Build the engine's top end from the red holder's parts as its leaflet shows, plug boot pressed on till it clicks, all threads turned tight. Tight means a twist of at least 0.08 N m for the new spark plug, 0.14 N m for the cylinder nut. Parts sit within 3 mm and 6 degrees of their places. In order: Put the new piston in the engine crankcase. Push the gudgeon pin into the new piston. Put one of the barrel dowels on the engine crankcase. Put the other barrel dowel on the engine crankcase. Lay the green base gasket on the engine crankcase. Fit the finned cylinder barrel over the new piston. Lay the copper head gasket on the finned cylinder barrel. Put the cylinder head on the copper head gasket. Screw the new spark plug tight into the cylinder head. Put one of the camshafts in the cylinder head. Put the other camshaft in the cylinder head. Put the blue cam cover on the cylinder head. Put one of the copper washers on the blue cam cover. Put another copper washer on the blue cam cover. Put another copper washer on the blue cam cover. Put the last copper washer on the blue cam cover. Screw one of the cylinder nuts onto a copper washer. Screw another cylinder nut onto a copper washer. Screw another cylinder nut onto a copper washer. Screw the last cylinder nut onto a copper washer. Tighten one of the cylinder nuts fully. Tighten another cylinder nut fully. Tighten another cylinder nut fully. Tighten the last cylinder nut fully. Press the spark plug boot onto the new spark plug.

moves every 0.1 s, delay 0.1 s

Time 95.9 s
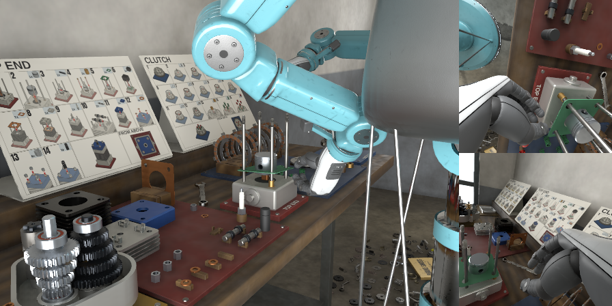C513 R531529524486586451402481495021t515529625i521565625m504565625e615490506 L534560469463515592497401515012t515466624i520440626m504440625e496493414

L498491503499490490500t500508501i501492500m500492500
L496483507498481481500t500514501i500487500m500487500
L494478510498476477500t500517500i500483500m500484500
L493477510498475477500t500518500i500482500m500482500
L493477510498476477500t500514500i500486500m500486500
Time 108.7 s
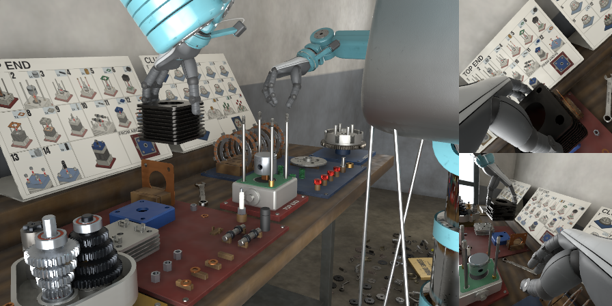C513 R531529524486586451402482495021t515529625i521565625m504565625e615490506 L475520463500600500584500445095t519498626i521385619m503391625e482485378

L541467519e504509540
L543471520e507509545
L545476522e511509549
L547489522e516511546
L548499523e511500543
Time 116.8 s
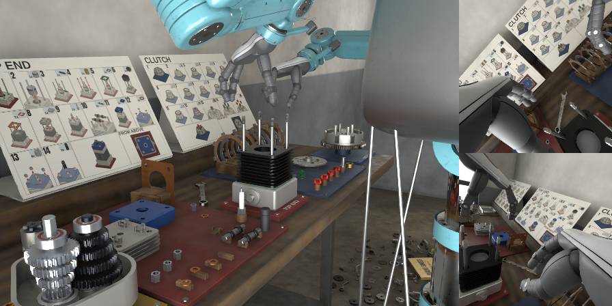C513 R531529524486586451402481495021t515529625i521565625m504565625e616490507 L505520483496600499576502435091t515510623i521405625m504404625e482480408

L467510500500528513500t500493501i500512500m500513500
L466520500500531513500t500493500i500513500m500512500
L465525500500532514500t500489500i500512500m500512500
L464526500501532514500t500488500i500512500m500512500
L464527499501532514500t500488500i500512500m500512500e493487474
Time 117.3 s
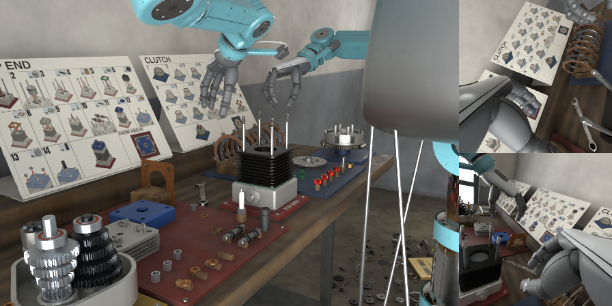C513 R531529524486586451402481495021t515529625i521565625m504565625e616490507 L486530484473596508527515405058t515495624i521422625m504423625e475473391

L463528499501531514500t500488500i500512500m500512500e494487481
L463528499501531514500t500488500i500512500m500512500
L464528499500532513500t500489500i500505500m500505500
L465526499500531513500t500489500i500506500m500505500
L466523500501529512500t500489500
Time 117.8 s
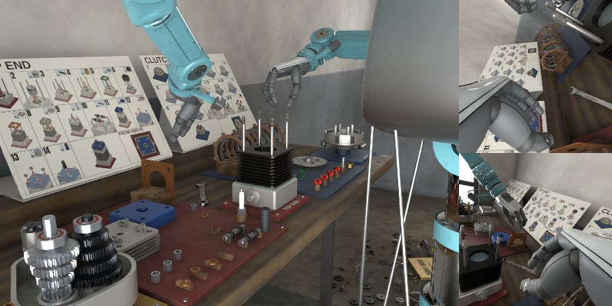C513 R531529524486586451402481495021t515529625i521565625m504565625e616490506 L465544484459587529466515407027t515478624i521436626m504437625e473467387

L472520500501525510500t500489500
L478514500501519508500t501489497i500509497m500505498
L489508499500510505500t500499500i500501500m499500500
L497503500t500497499i500502499m500501500
L500500500t501483495i499509497m500505499
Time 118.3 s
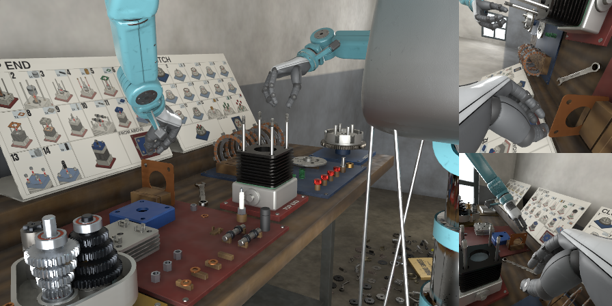C513 R531529524486586451402481495021t515529625i521565625m504565625e616490507 L455550484459581541440509421012t515468624i521442625m504440625e473466394

Lt500501501i500497501m500499501
L500502500t500498500i500499500m500500499
L500510501t499508503i501493502m500496501
L500518501500499500500
L500521500i500497501
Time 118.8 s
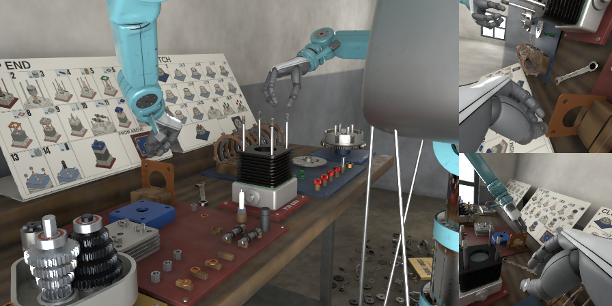C513 R531529524486586451402481495021t515529625i521565625m504565625e616490507 L455554484458581541440509420010t515466624i521441625m504440625e474469395

L499518500500499500500
L500510500
hold
hold
Lt500496500i500503500m500503500
Lt500494500i500505500m500505500
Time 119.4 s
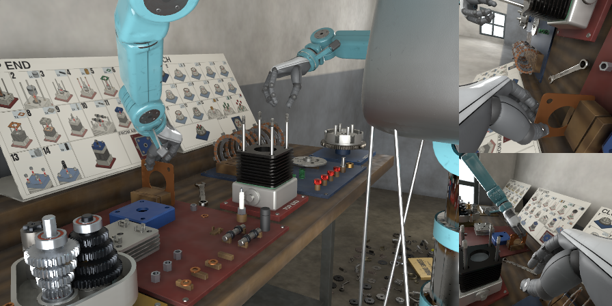C513 R531529524486586451402481495021t515529625i521565625m504565625e616490507 L455559484458581540441509420012t515467625i521439625m504440625e476473396

Li500505500
Lt500495500i500506500m500505500
Lt500495500i500506500m500505500
Lm500505500
Lt502481493i499512495m500505497
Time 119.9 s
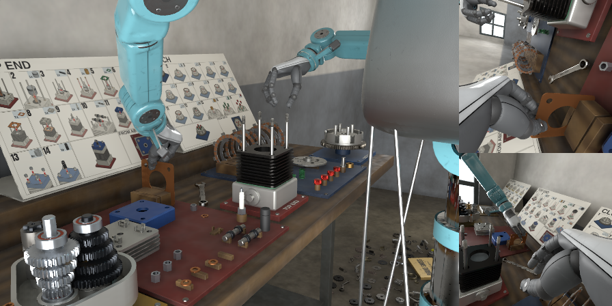C513 R531529524486586451402481495021t515529625i521565625m504565625e616490507 L455559484458581540441509420000t515460625i521447626m504446626e476473396

Lt505463479i498523487m501511493
Lt509452465i497531479m501515489
Lt508455467m501516490
Lt508455468i497533479m500518490
hold
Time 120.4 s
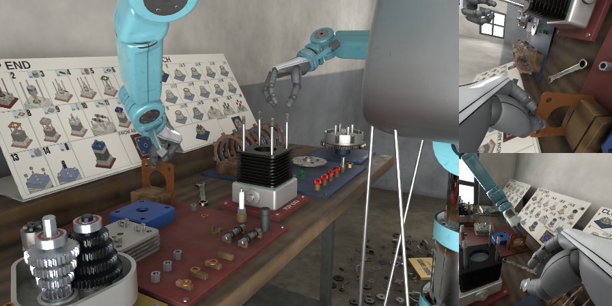C513 R531529524486586451402481495021t515529625i521565625m504565625e616490507 L455559484458581540441509420000t515457624i521448625m505447625e476473396

hold
L500488500
L500474500
L500462500499502503500
L502457500498506508500
L509455499497512516500
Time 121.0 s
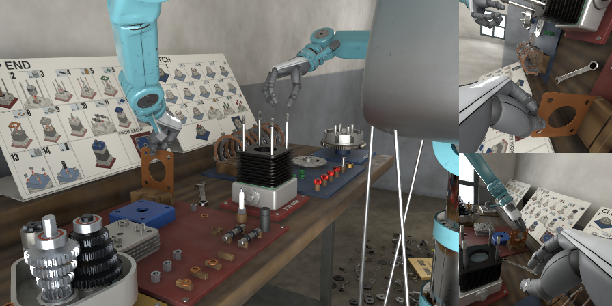C513 R531529524486586451402481495021t515529625i521565625m504565625e616490507 L455547484456580541439507421000t514456623i521448625m505446626e471461393

L518458498495517523500i497532479m500519488
L530467497494519526500
L540477495494519527500t513456469i497530480m500521486
L547484494494519526500e501474513
L550488494494518524500e502487514
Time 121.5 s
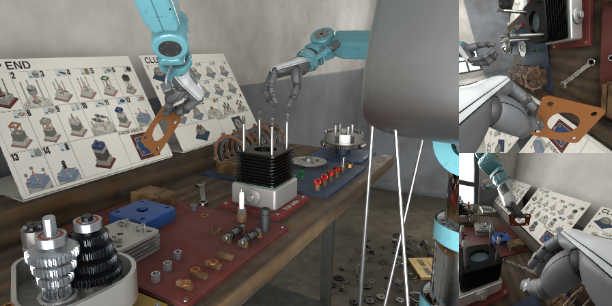C513 R531529524486586451402481495021t515529625i521565625m504565625e616490507 L469528483439561551423469445000t511456623i521449625m505445626e469441395

L551490494494518524500e502497514
L551490494495518524500e503502518
L551489495495518524500e504507522
L551489495495518525500e506512527
L550490494495518525500e509518531
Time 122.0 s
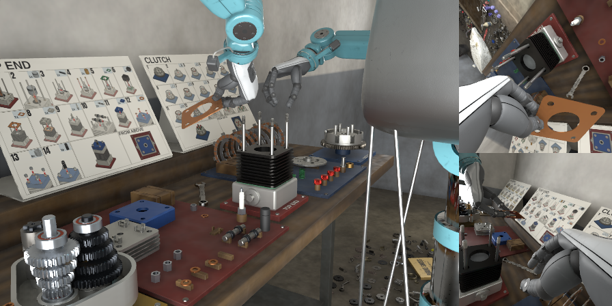C513 R531529524486586451402481495021t515529625i521565625m504565625e616490507 L497522480437538568432431475000t511456623i521449625m505445626e471443406

L549490494495517525500t514456469m501522486e512521535
L547494494495518525500e519521542
L543499495495519526500e524522544
L532513496495518526500e524531534
L520524497495517525500e520537519
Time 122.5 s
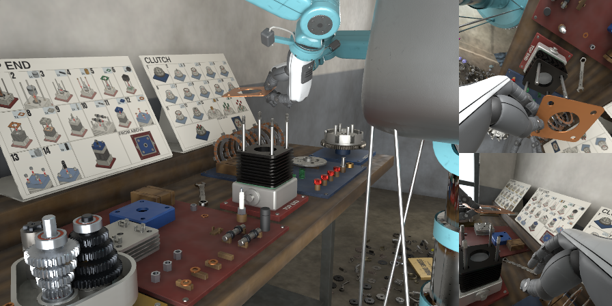C513 R531529524486586451402481495021t515529625i521565625m504565625e616490507 L523518478451518585468405502000t512456623i521449625m504445626e481455426

L509528498496514520500e513534505
L503525499497510514500t515456469e507526497
L500515499498505507500e503514496
L500505499499502502500
hold
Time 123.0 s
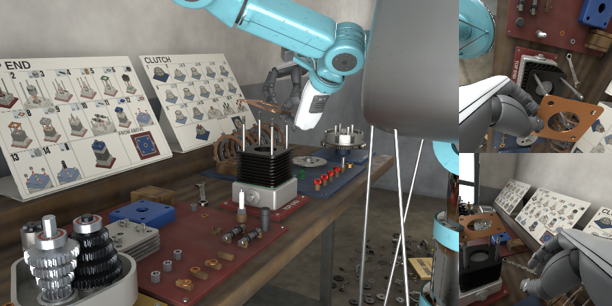C513 R531529524486586451402481495021t515529625i521565625m504565625e615490506 L527530478463512592496401511000t512456623i521449625m504445626e485467427

hold
hold
hold
L499497501499499493500t516456469m502523485
L498495501499497486500
L498493501499497483500
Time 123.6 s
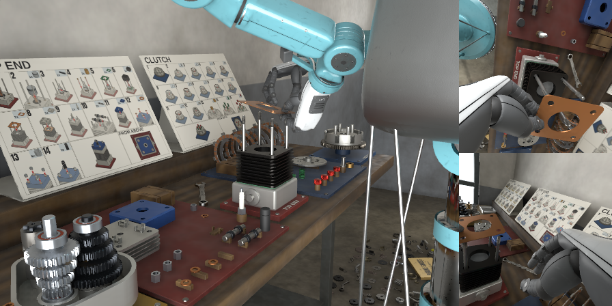C513 R531529524486586451402481495021t515529625i521565625m504565625e615490506 L526529478464515592489401512000t512456623i521449625m504445626e482464424

L499494500498498484500
L500495501499499490500
hold
hold
L500500500
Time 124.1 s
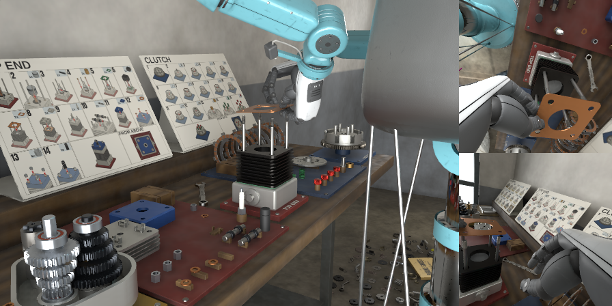C513 R531529524486586451402481495021t515529625i521565625m504565625e615490506 L526527478464524590470405513000t513456623i521449625m504446626e479461419

L500501500500500501500
L501502500499500505500
L502504500499500508500
L502505500500499506500
L501506500500499503500
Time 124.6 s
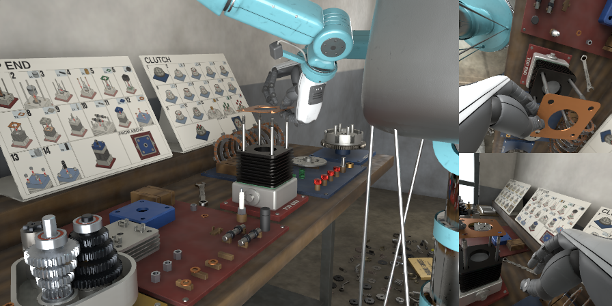C513 R531529524486586451402481495021t515529625i521565625m504565625e615490506 L527528478462521590478403513000t513456623i521449625m504446626e481463422

L500506499
L500505499
L500505500
L500505500t516456468i497531480m502522484
L500505500
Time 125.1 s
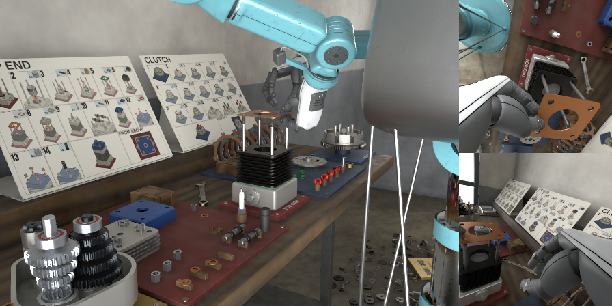C513 R531529524486586451402481495021t515529625i521565625m504565625e615490506 L527531478462521590479403514000t513456623i521449625m504446626e482465423

L500505500
L500503500
hold
hold
L500506500
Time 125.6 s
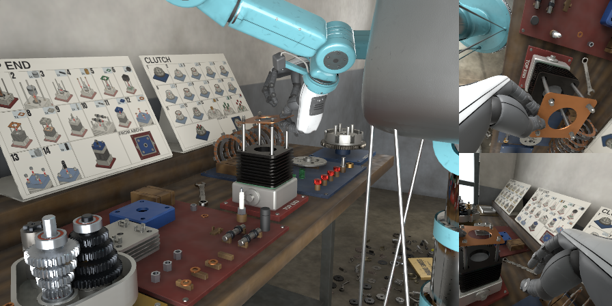C513 R531529524486586451402481495021t515529625i521565625m504565625e615490506 L527533478462521590479403514000t514457623i521448625m504447625e482466423

L500513500
L500518500
L500521500e503515495
L500519500e503517492
L500514499e502513492
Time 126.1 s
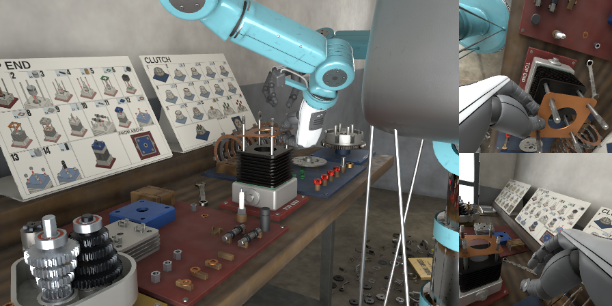C513 R531529524486586451402481495021t515529625i521565625m504565625e616490506 L527542478462521590479403514000t514457623i521448625m504447625e484473421

L500507500e501506496
hold
L500500500
hold
Lt513464479i498525486m501516490
L500499500t505487495i499509496m500506497
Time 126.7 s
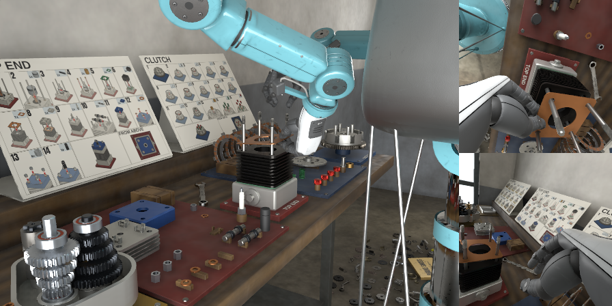C513 R531529524486586451402481495021t515529625i521565625m504565625e616490506 L527544478462521590479403514000t514457623i521448625m504447625e485475420

L501498499t500501500i500499500m500499500
L507498492t500501500
L513498485t500501500i500499500m500498500
L518498479t500501499i500499499m500497500
L518497479t500506499i500495499m500494500
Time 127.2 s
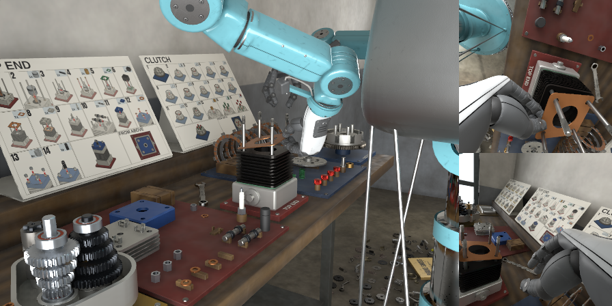C513 R531529524486586451402481495021t515529625i521565625m504565625e615490506 L530543474462521590479403514000t515459624i521445626m504445625e486477419

L512498488t500508500
hold
L500500500i500498501
hold
L499500499500499498500t501504501i500496501m500496501
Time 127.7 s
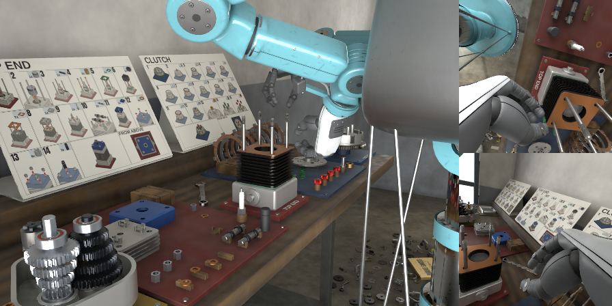C513 R531529524486586451402481495021t515529625i521565625m504565625e615490506 L534542469462521590479403514012t515466624i521440625m504440625e487479419

L491500494501494489500t501509501i500491500m500491501
L481499489502488479500t500514500i500486499m500486500
L475499487503484473500t500517500i500483500m500483500
L474498486503483471500t500519500i500482500m500482500
L474498486503483471500t500519500i500482500m500482500
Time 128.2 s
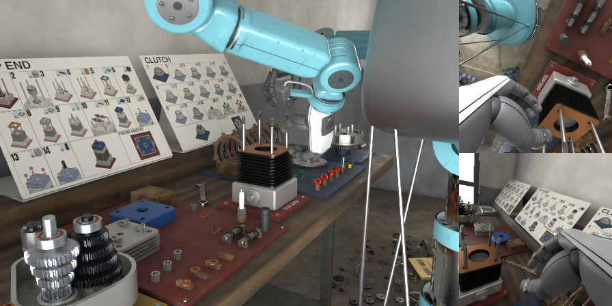C513 R531529524486586451402481495021t515529625i521565625m504565625e615490506 L526542464454532583447415503044t515482624i521424626m504423625e477474400

L474499486503483471500t500519500i500482500m500482500
L474500486503484471500t500519499i500485500m500482499
L473500486503484471500t500518497i500482497m500482498
L473502486503483471500t500518494i500483494m500482495
L474503487503483472500t500513494i500486494m500487495
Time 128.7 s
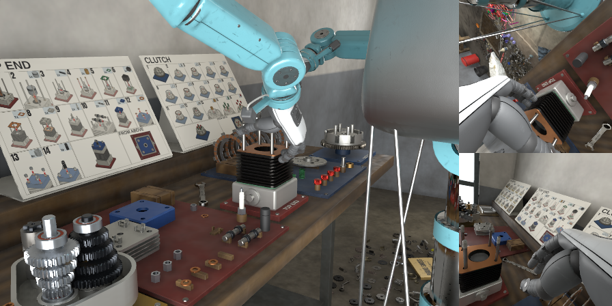C513 R531529524486586451402481495021t515529625i521565625m504565625e616490506 L511543456453554570414455477096t515511623i521396624m504395624e473464372

L478504489502486475500
L481504490502488479500
L483504491502489481500
L486504492502491483500m500499500
L487504493501492486500
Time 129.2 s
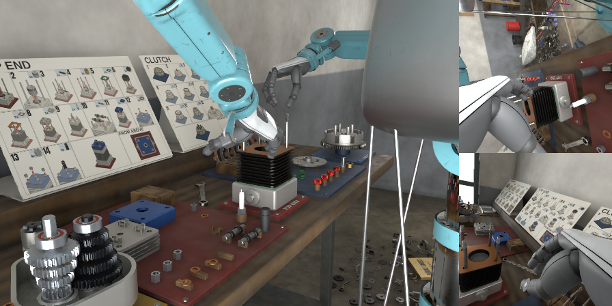C513 R531529524486586451402481495021t515529625i521565625m504565625e616490506 L501546450463570561412494454096t515521618i521385619m504385620e478465357

L487504494501492487500
L487504495502492487500
L485505492501488485500
L479506490501481483500
L475507488500475483500
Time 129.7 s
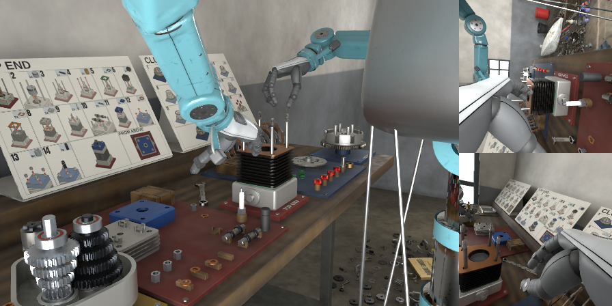C513 R531529524486586451402481495021t515529625i521565625m504565625e616490506 L494548446472578557424518438096t515521618i521385619m504384620e485470348

L474508487498471484500
L474508488496469486500
L475508488496468487500
L475508487496468487500
L474509487496469487500
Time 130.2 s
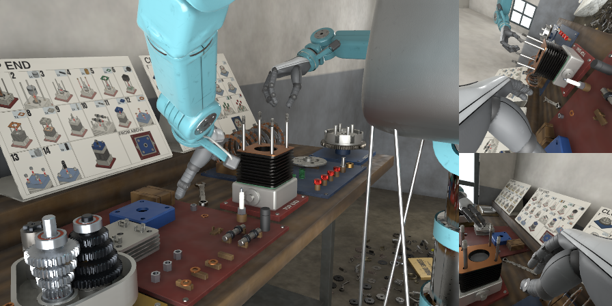C513 R531529524486586451402481495021t515529625i521565625m504565625e615490506 L480553438470588536475530408096t515521618i521385619m504384620e496477340

L474509488496469488500
L474509488496469488500
L474508488496469487500
L473508488496469487500
L472508487496469487500
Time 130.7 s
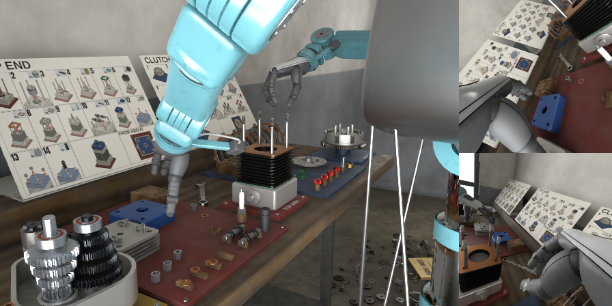C513 R531529524486586451402481495021t515529625i521565625m504565625e616490506 L466558430479597514537521409096t515521618i521385619m504384620e503486340

L473509487496469487500e503514511
L474508488496471488500e500513513
L476507488496473489500
L483506491497481492500
L492503496499491497500
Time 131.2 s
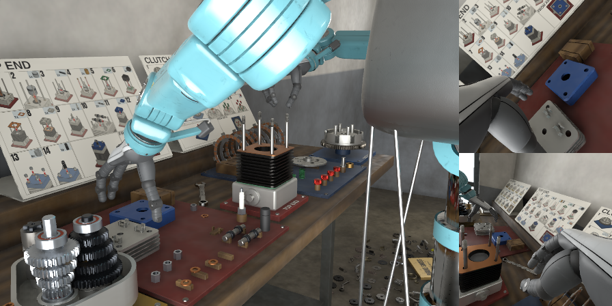C513 R531529524486586451402481495021t515529625i521565625m504565625e616490507 L453563423499600500581501441096t515521618i521385619m504384620e504492346

hold
hold
hold
R500501500
Re498494499 L500501500e501497502
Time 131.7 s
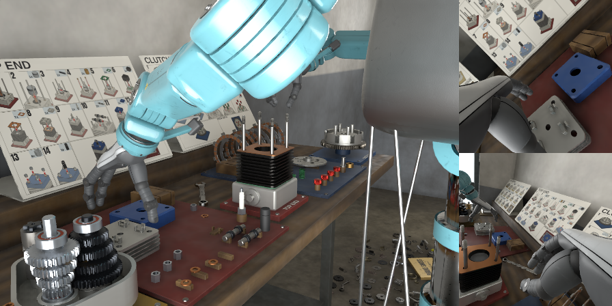C513 R531530524486586451402481495021t515529625i521565625m504565625e616490507 L452563422500600500583500445096t515521618i521385619m504384620e504493347

Re496488498 Le502494504
Re495483497 Le503492506
Re494481497 Le504492507
Re492479497 Le505492507
Re492480498 L500500500e504492507
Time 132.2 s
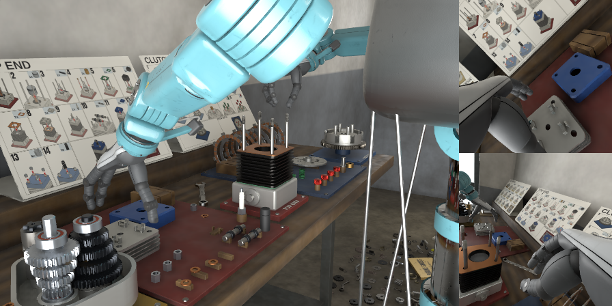C513 R531529524486586451402481495021t515529625i521565625m504565625e613481505 L452563422500600500583500445096t515521618i521385619m504384620e506489350

R500500500e493483498 L500500500e503493505
R500499500e495488499 L500499500e502495504
hold
hold
L500500500
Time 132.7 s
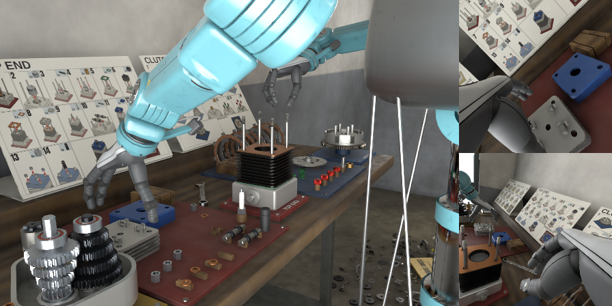C513 R531529524486586451402481495021t515529625i521565625m504565625e611476505 L452563422500600500583500445096t515521618i521385619m504384620e507487351

R500500500
hold
L500501500
L500508500
L500516500
L499521500
L499522500
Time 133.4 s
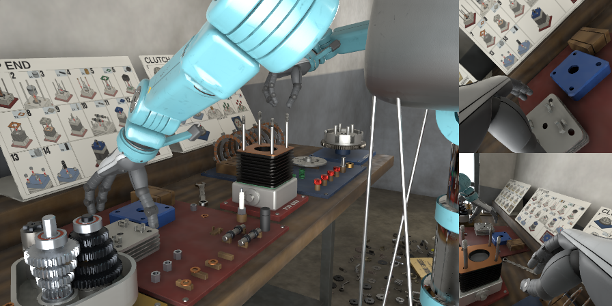C513 R531529524486586451402481495021t515529625i521565625m504565625e611476505 L452568422500600500583500445096t515521618i521385619m504384620e508489354

L500520500
L501515500
L500508500
hold
hold
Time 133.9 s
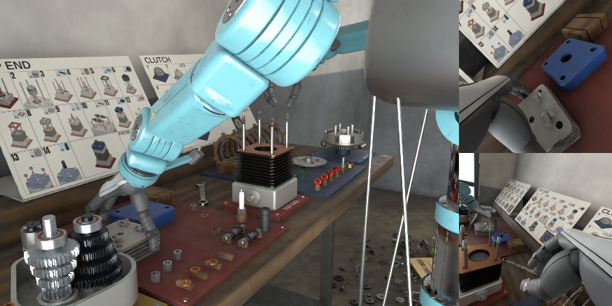C513 R531529524486586451402481495021t515529625i521565625m504565625e611476505 L452576422500600500583500445096t515521618i521385619m504384620e509491358

hold
Lt499503500m500518505
Lt500493504m500524504
Lt502484506m500522504
Lt503478506m500499501
Lt504471506m500493501
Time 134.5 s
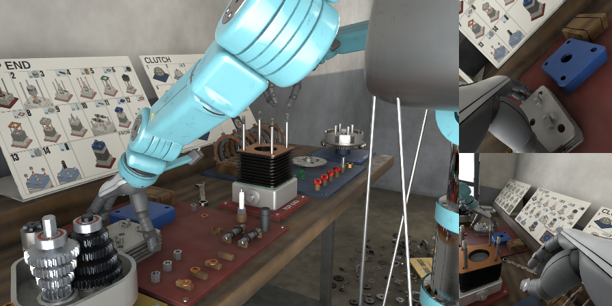C513 R531529524486586451402482495021t515529625i521565625m504565625e611476505 L451576422500600500583500445096t516514622i521385619m504403625e509491358

Lt503468505m500509500
Lt501473504m500524500
Lt499481502m501530500
L499501501500500500500t498482502m501529500
Lm502527500
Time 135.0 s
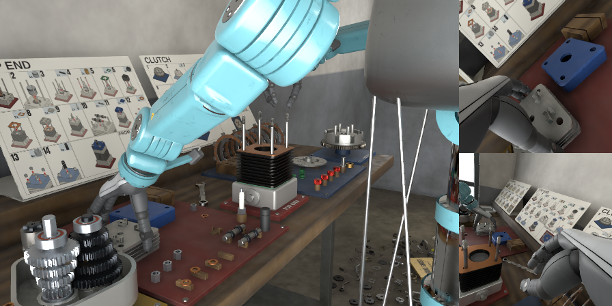C513 R531529524486586451402481495021t515529625i521565625m504565625e611476505 L452576422500600500583500445096t519503626i521385619m503395625e509491358

Lt497480502
hold
L501499500
L502489501
L505476504
L512465513
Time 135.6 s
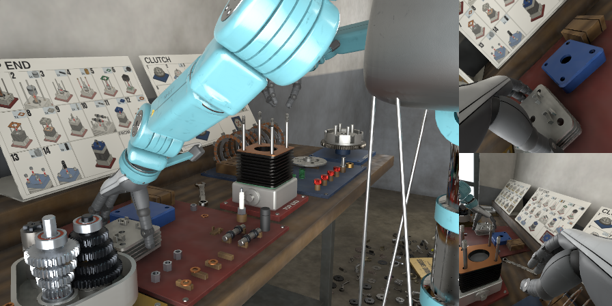C513 R531529524486586451402482495021t515529625i521565625m504565625e611476505 L453571423500600500583499445096t519504625i521385619m503396625e509490355

L521460521
L527460526
L529461528
L531463528
L532462529e502507511
